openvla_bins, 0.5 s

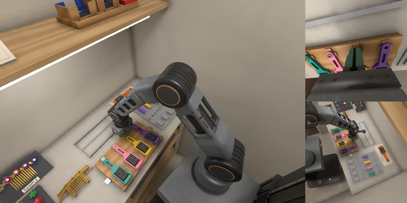R -149 170 799, -1 68 73, 56 -60 57, 4. Base. Camera 759, 1 -68 -73

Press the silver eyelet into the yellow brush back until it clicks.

128 138 138 128 128 128 20 128 128 128
